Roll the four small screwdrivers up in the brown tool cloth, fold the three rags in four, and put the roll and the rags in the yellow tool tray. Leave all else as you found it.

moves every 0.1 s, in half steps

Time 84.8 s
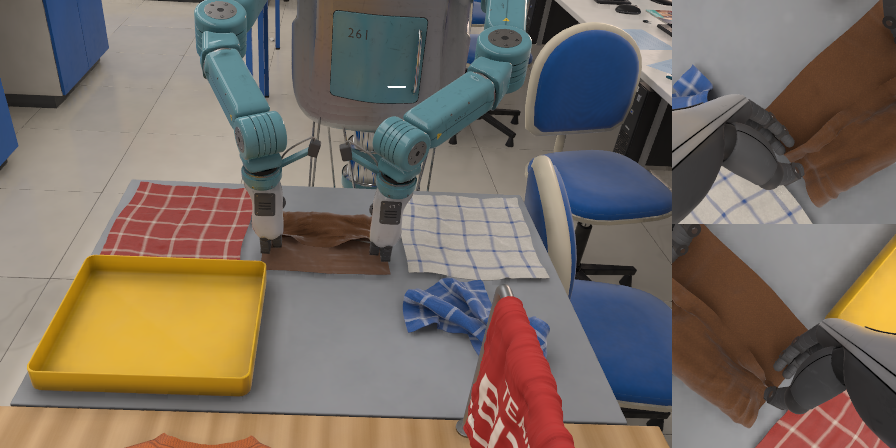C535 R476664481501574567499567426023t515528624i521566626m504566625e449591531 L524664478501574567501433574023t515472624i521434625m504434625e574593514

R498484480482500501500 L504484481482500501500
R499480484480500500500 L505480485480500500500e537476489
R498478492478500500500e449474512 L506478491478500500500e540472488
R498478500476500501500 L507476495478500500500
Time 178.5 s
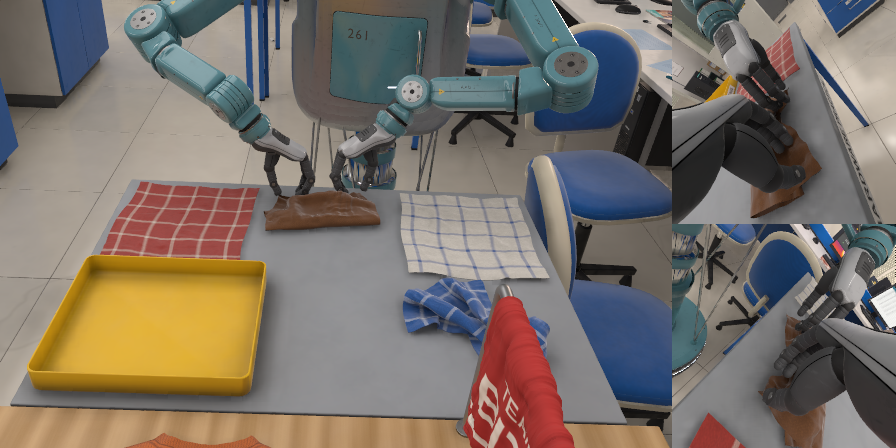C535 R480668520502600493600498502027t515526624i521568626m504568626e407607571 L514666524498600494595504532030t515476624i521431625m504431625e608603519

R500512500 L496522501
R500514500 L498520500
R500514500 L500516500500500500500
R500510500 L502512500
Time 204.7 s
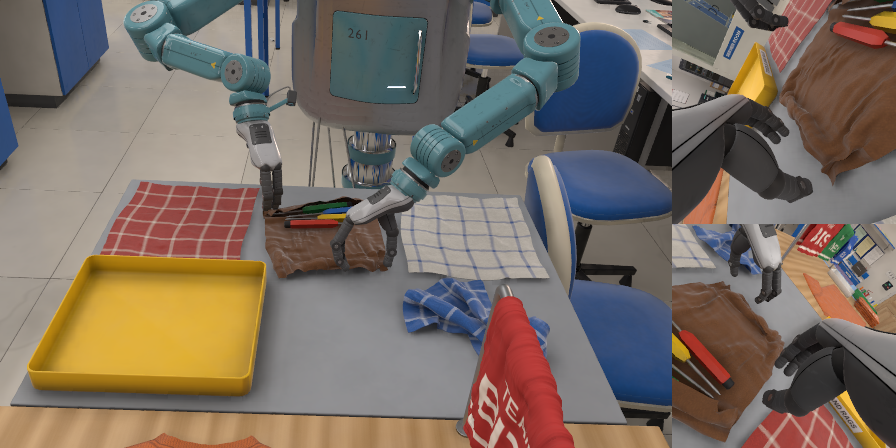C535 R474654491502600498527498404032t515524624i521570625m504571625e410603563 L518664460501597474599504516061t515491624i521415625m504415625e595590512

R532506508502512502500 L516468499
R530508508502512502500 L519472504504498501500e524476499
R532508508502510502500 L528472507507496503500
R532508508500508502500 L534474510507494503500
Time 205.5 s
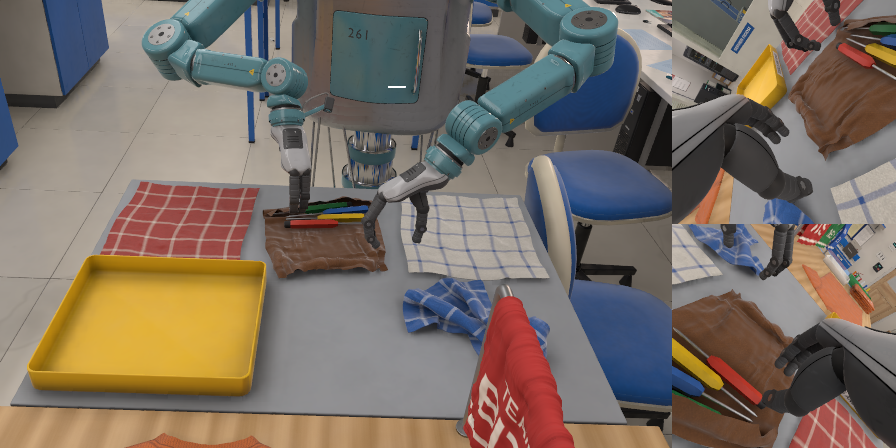C535 R487657494500600500515500401032t515524624i521570625m504571625e419610557 L530654465498599483597506522061t515491624i521415625m504415625e609583514

R515504503 L522494510506496501500
R510502500 L516498509
R504502499502500500500 L509498504502498502500
hold
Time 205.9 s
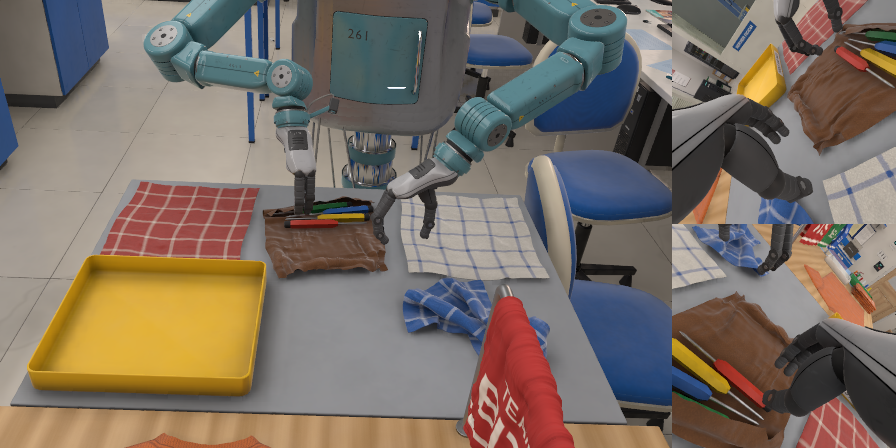C535 R489657495500600500514500401032t515524624i521570625m504571625e421610555 L533654466498599485597506524061t515491624i521415625m504415625e613583515

hold
R500500500
hold
R504504501500502500500
R509508502
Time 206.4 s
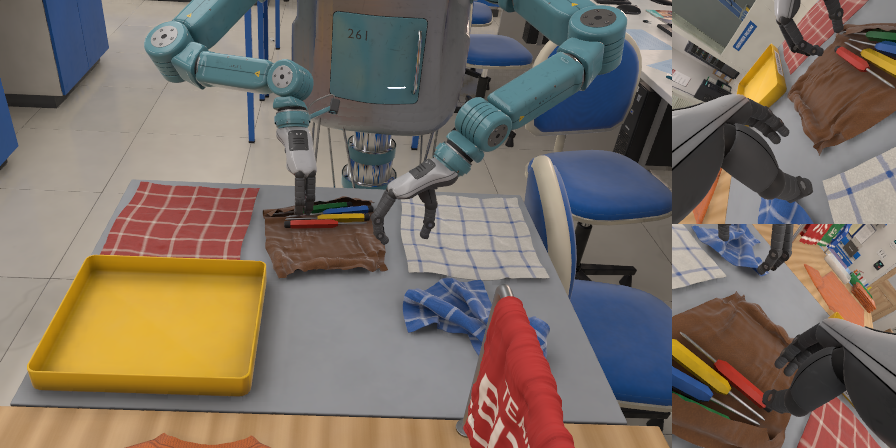C535 R489658495500600500514500401032t515524624i521570625m504571625e421611555 L533654466498599485597506524061t515491624i521415625m504415625e613583515

R511512504500504500500
R513516504
R513520502500504500500
R508522500
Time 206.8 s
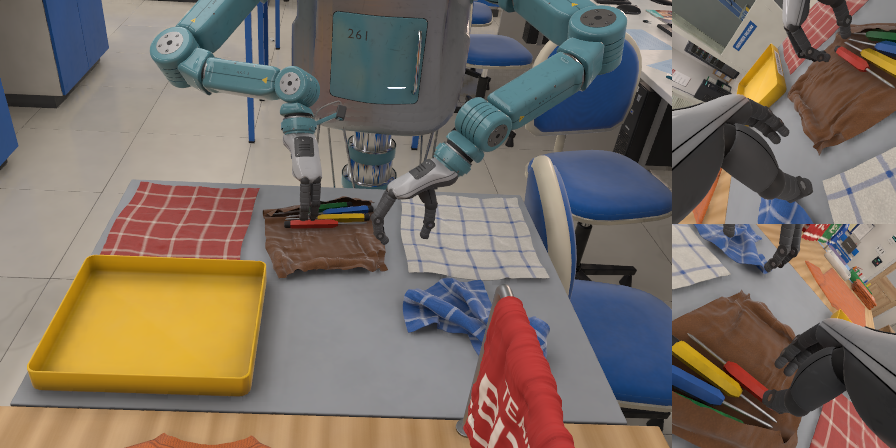C535 R492662495500600500511500401032t515524624i521570625m504571625e424613555 L533654466498599485597506524061t515491624i521415625m504415625e613583515

R504526501
R500528500
R500524498
R502522498
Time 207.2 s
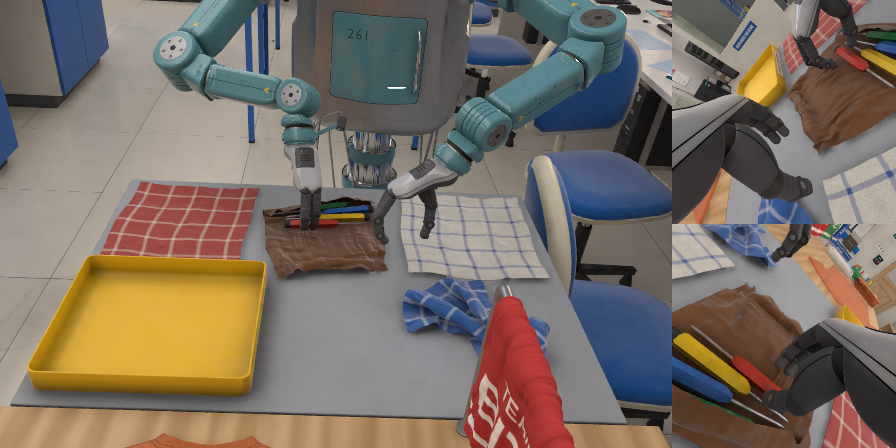C535 R492667495500600500511500401032t515524624i521570625m504571625e425616556 L533654466498599485597506524061t515491624i521415625m504415625e613583515

R501518494
R500512492
R500508492
R501506494
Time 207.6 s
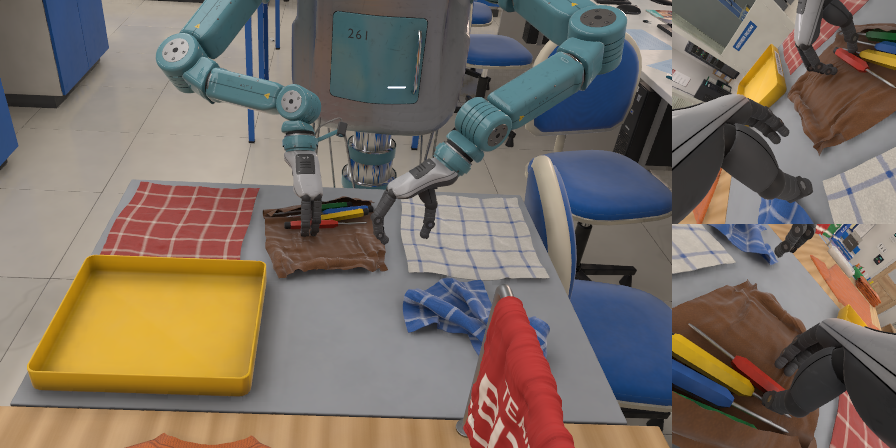C535 R492669494500600500511500401033t514522624i521570625m504571625e426616556 L533654466498599485597506524061t515491624i521415625m504415625e613583515

hold
Rt501501500
hold
Rt502502500
hold
R500504498t502503500
R499502496
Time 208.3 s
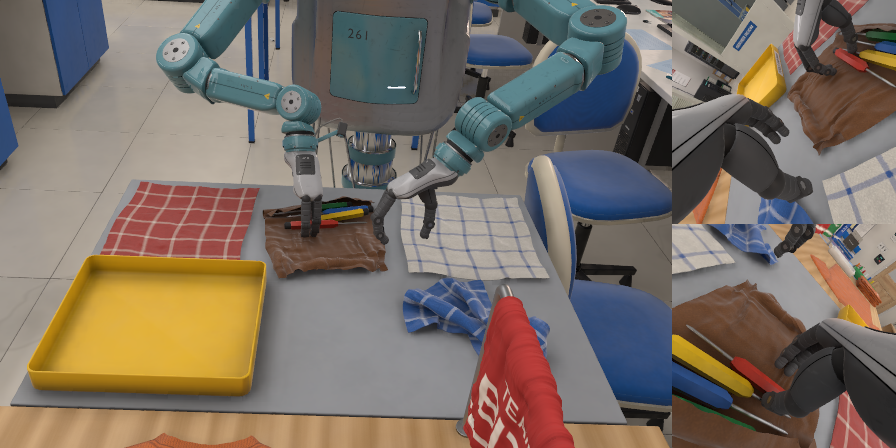C535 R492669493500600501511501401034t515522625i521570625m504571625e426616555 L533654466498599485597506524061t515491624i521415625m504415625e613583515

R499500494
R500502492t501503499
R500504490
R500504490
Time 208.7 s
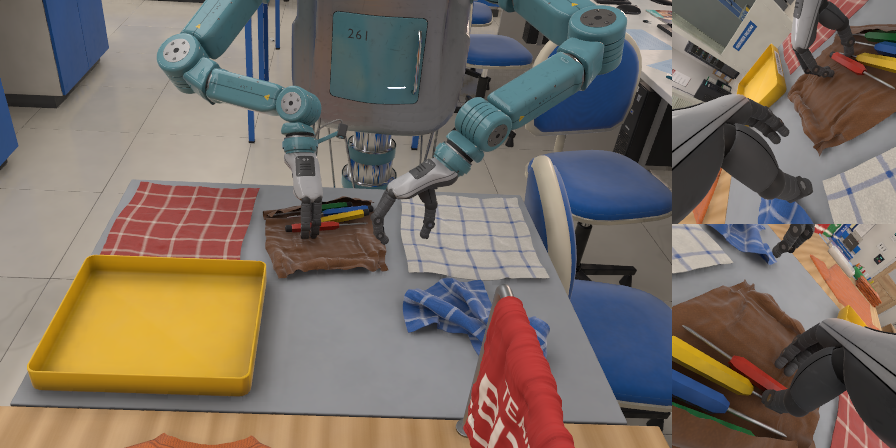C535 R492669492500600501511500401031t516524624i521570625m504571625e427616555 L533654466498599485597506524061t515491624i521415625m504415625e613583515

R500506492
R501508494t500501500
R499508496
Rt500501501
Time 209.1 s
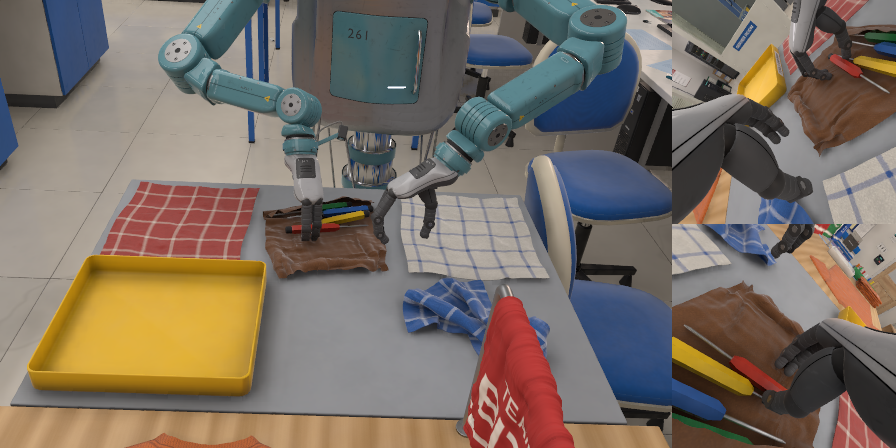C535 R493669490500600500511500401032t515523624i521570625m504571625e427616554 L533653466498599485597506524061t515491624i521415625m504415625e613583515

hold
hold
R498510500
hold
Ri500497500m500497500
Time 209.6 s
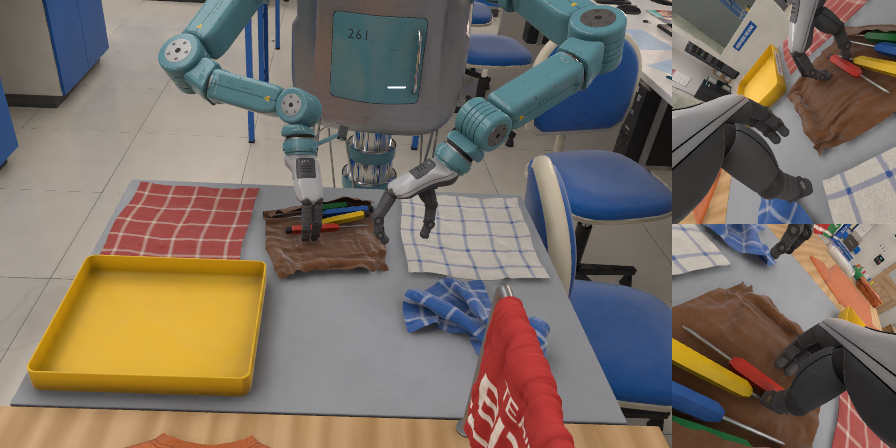C535 R493669490501600500511500401033t515522625i521570625m504571625e428616554 L533654466498599485597506524061t515491624i521415625m504415625e613583515

R498510500502500502500i500495500m500495500
R498510502506500501500t500501500i500495500m500495500
R498510502508498500500i500495500m500495500
R499508504510498500500i500495500m500495500
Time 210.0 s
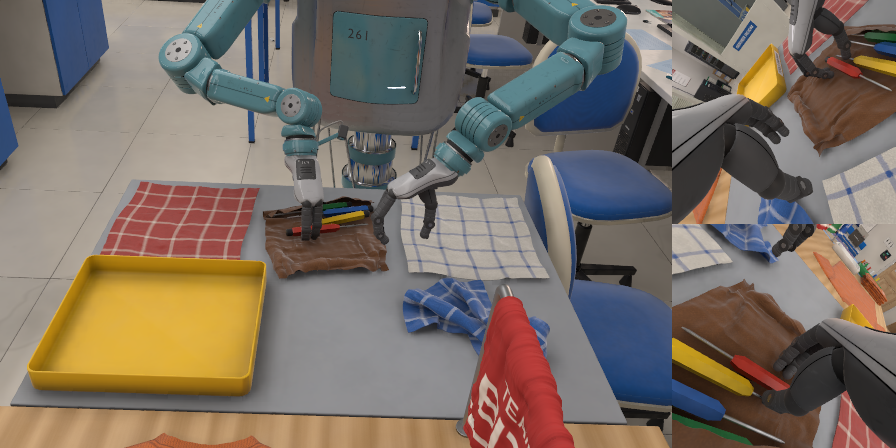C535 R493669490500600504512504401026t515524625i521565626m504565625e428616553 L533654466498599485597506524061t515491624i521415625m504415625e613583515

R499508506510498500500i500494500m500495500
R499506506508496500500i500494500m500495500
R499506506506496501500i500494500m500495500
R499506504506498499500i500494500m500495500
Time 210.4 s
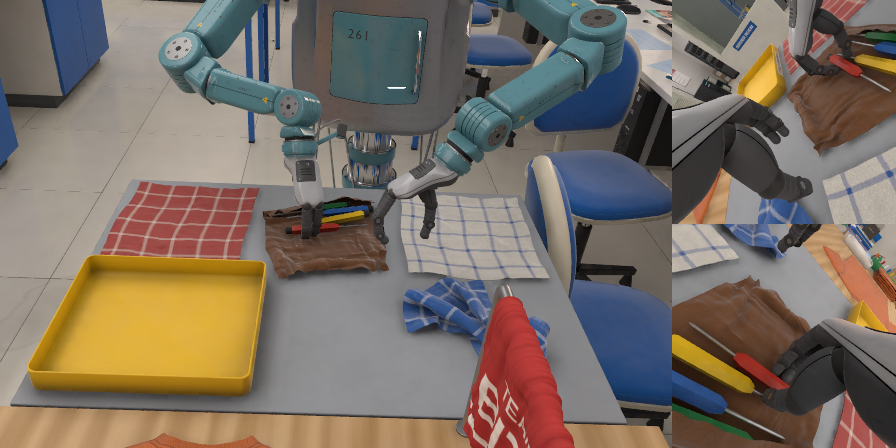C535 R492670491500599511514511402018t515525624i521558626m504559625e428615552 L533654466498599485597506524061t515491624i521415625m504415625e613583515

Ri500494500m500495500
Ri500493499m500495500
Ri500498499m500494500
Rt500503499i500498499m500499499
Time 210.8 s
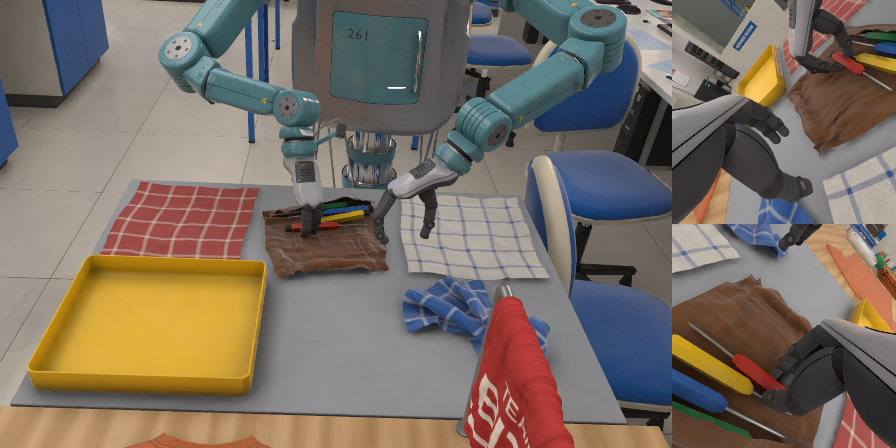C535 R492670492500599512514512402014t515523625i522552626m504553626e428615552 L533654466498599485597506524061t515491624i521415625m504415625e613583515

Rt500509499i499496499m500500499
Rt501513498i499494498m500499498
Rt501514497i499492497m500497498
hold
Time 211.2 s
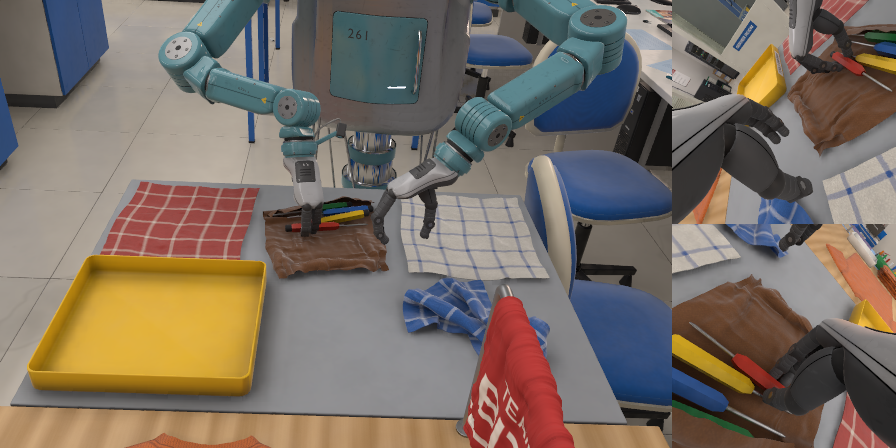C535 R492670492500599512514512402012t515526625i521552626m504553625e428615552 L533654466498599485597506524061t515491624i521415625m504415625e613583515

Rt500508498i500495498m500499499
hold
Rm501499500
hold
hold
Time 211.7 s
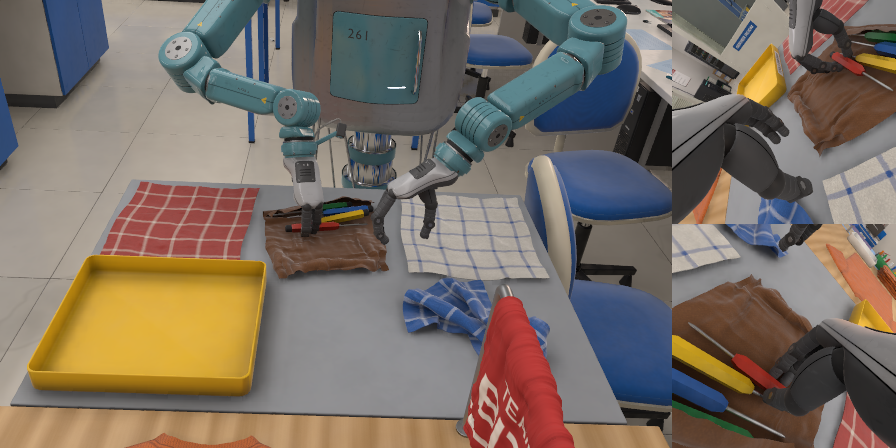C535 R492670492500599512514512402012t515525624i522552626m504553625e428615552 L533654466498599485597506524061t515491624i521415625m504415625e613583515

R498500500
R498494500e497490496
R500488500
R500486498t501508499i499494498m500497499
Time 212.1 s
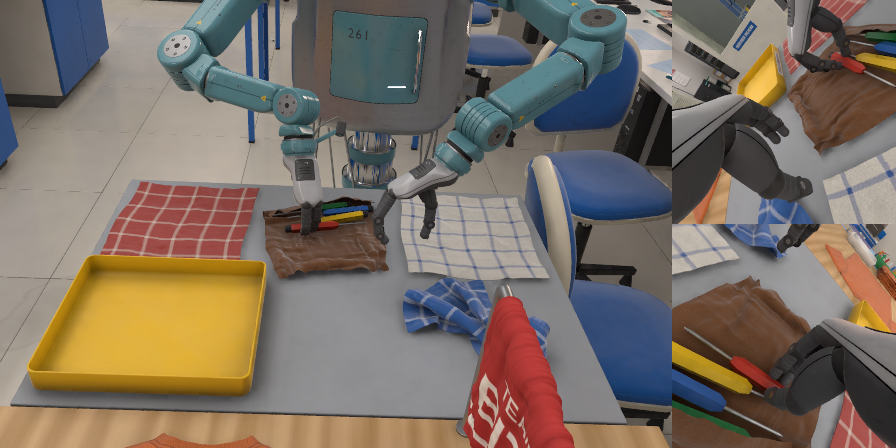C535 R492668492500599512514512402008t515529624i522550625m505553625e428613551 L533654466498599485597506524061t515491624i521415625m504415625e613583515

R497492493
R493496487500498500500
R489498484500496500500t500503500m500498500
R484498483500494500500t500504499i500498500m500498500
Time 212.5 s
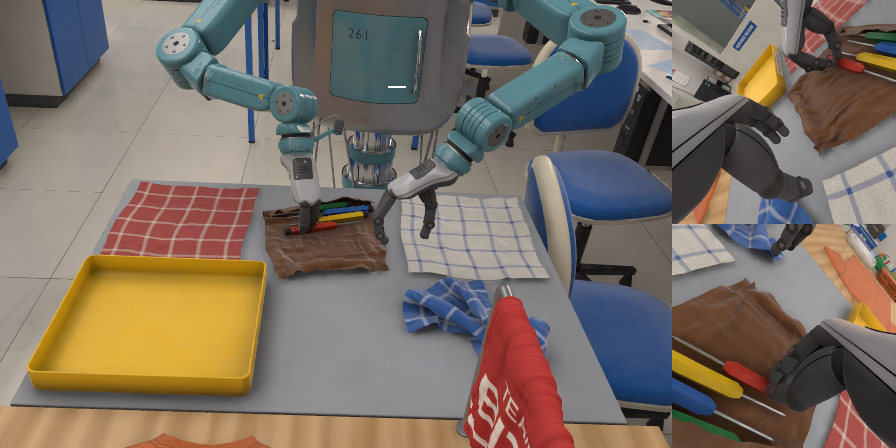C535 R491667490500599512515512402000t516533623i521546624m505551624e427612551 L533654466498599485597506524061t515491624i521415625m504415625e613583515

R482500481500494500500t500505498i500498499m500497499
R482500481500494500500t500506498i499497498m500497499
R485502485t500501501i500504501m500501501
R490504488
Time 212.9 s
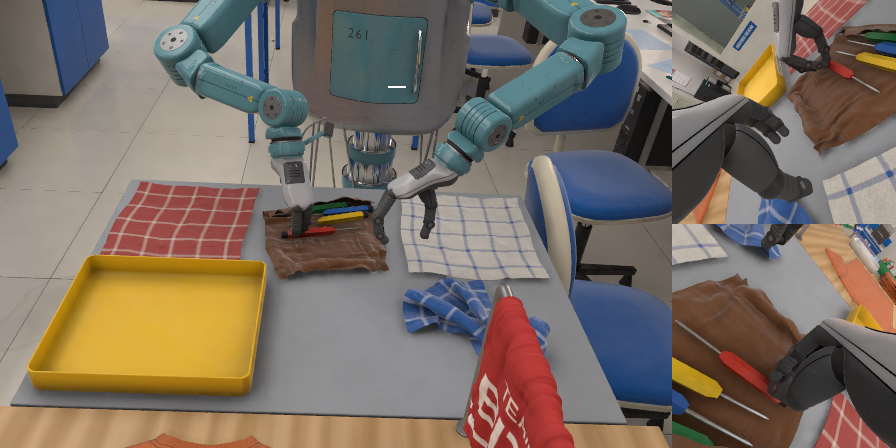C535 R488667486500599512520512403000t515536623i520548624m505548624e427610550 L533654466498599485597506524061t515491624i521415625m504415625e613583515

R493510493t500502501
R495516495t499504501
R496520499
R494522501t499507500
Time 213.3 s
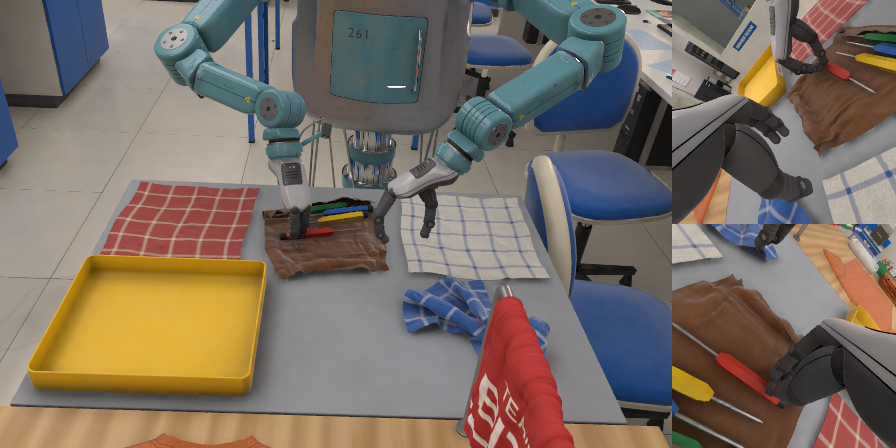C535 R487667484500599512520512403000t516535625i521550625m505550625e427610550 L533653466497599485597506524061t515491624i521415625m504415625e613583515

Ri500501500
R496524503t500507498i500498500m500499500
Rt501511496i500495498m500498499
R500502498500500500500t501513495i499493497m500497498
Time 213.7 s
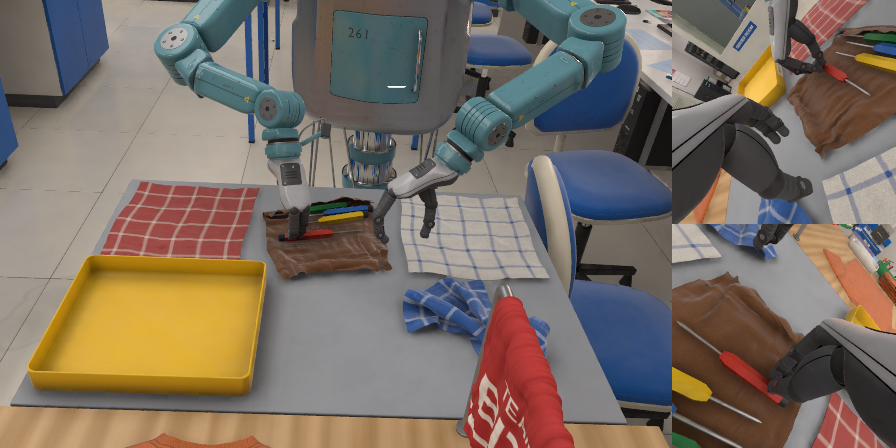C535 R487667484500599512520512403000t515538625i521549625m505549625e427610550 L533654466498599485597506524061t515491624i521415625m504415625e613583515

hold
hold
hold
Ri500494498
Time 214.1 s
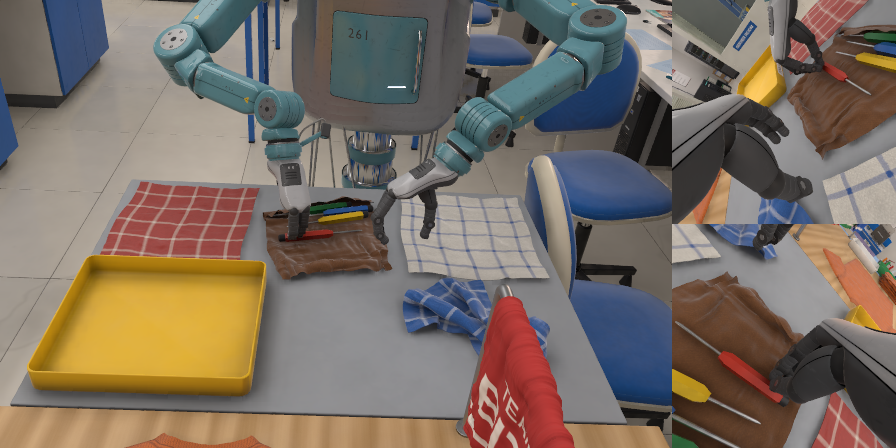C535 R487667483500599512520512403000t514541624i520550625m504548624e427610550 L533654466498599485597506524061t515491624i521415625m504415625e613583515

Rt501504499i501498499m500500501
R500500502t501502500i501500500m500501501
R505494507498500500500t501496500i500506501m500506501
R509488513496498501500t500489500i500513501m500513500
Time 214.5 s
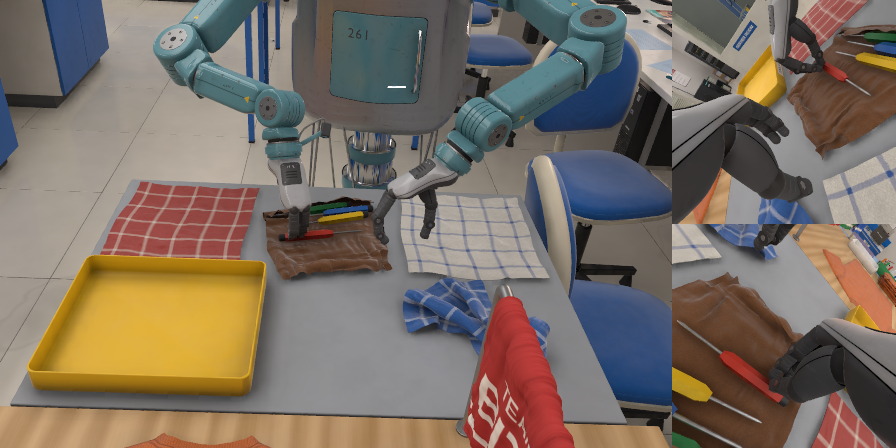C535 R487667484500599512520512403000t515540624i522551625m504550625e427610550 L533654466498599485597506524061t515491624i521415625m504415625e613583515

R513482516496498499500t500485500i500516501m500517500
R518480519496496499500i500513500
R525484524494496499500
R528490527494496501500t501498500i499502499
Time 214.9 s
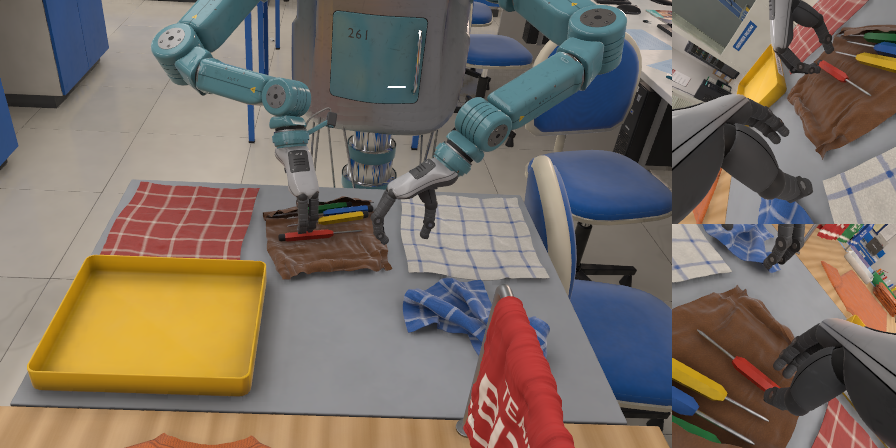C535 R491662488500600508522507403026t515526624i522568626m504567625e425610551 L533654466498599485597506524061t515491624i521415625m504415625e613583515

R532496528494494501500
R538498527494492499500
R542500529494492499500
R543502531494494499500
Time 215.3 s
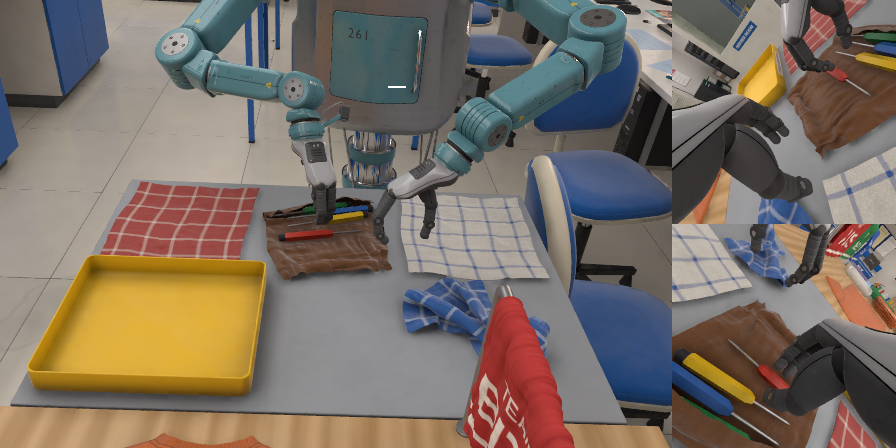C535 R498662494500600503527503404027t515525624i521568625m504567625e427613552 L533654466498599485597506524061t515491624i521415625m504415625e613583515

R540504529496494501500
R533504524496494501500
R521504516
R510506510500498500500
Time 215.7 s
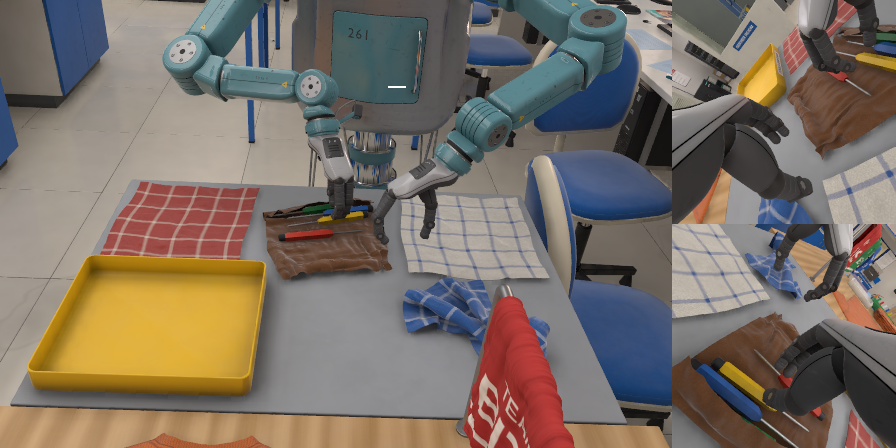C535 R505663499500600500530500405027t515525624i521568625m504567625e430616552 L533654466498599485597506524061t515491624i521415625m504415625e613583515

R503512506500498500500
R500518502e498502502
R500518502e498500502
R500514500
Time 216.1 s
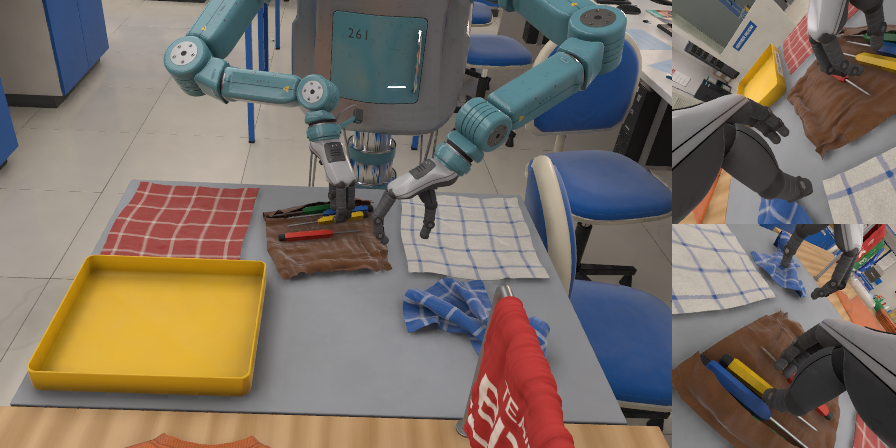C535 R506666500500600500531500405027t515525624i521568625m504567625e430617552 L533654466498599485597506524061t515491624i521415625m504415625e613583515

R501512496
R503512493
R502510491
R502508491
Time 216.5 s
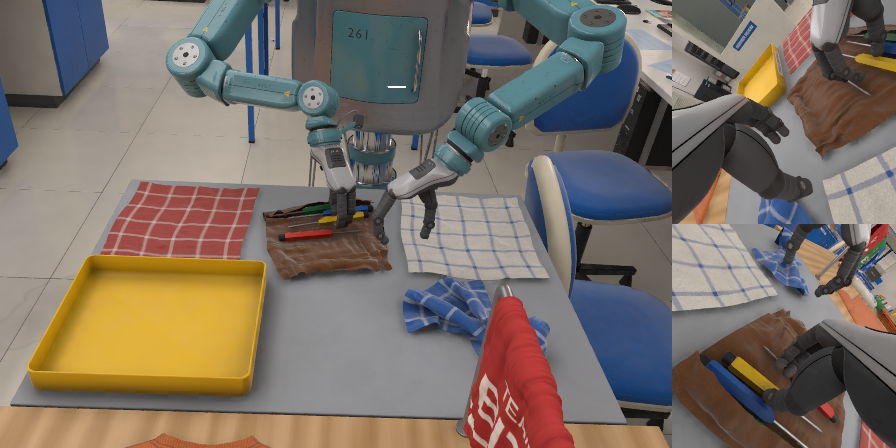C535 R506668499500600500531500405027t515525624i521568625m504567625e431617552 L533654466498599485597506524061t515491624i521415625m504415625e613583515

R502508491
R501508494
R500508498
R500508500
